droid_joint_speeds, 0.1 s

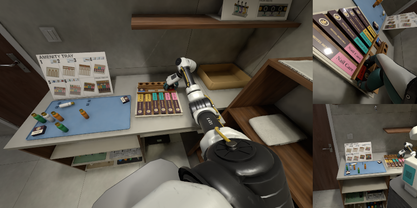R joints 45 38 62 57 -94 -82, 547 -484 39, 13 -20 -97, 41 90 -13, 52, tips 16 17 125, 22 84 127, 3 84 127, -10 40 66, -21 39 60. Torso joints 332. Base. Head -32 47. Camera 82 -46 579, 55 -36 -76, -52 -85 2

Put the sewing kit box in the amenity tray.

[0.00, 0.00, 0.00, 0.00, 0.00, 0.00, 0.36, -0.006, -0.013, -0.006, 0.006, -0.021, -0.006, 0.011, -0.011, -0.006, 0.000, 0.000, 0.000, 0.000, 0.000, 0.000, 0.000, 0.000, 0.000, 0.00, 0.00, 0.00]
